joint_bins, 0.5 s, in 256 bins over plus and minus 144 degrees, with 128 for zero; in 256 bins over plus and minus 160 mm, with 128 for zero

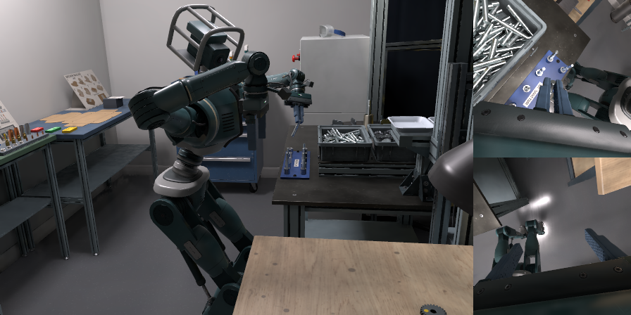R joints -1 108 31 116 -60 107 -144, 309 -368 1098, 0 0 -100, 0 -100 0, 110. L joints 97 95 -83 125 -56 75 -25, 336 282 1008, 15 -59 -79, -84 -50 21, 8. Torso joints 331. Base. Camera 575 -1472 1410, -27 91 -30, 96 27 -4

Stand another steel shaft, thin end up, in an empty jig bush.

128 128 128 128 128 128 128 255 128 139 110 133 128 116 98 0 129 128 128 128
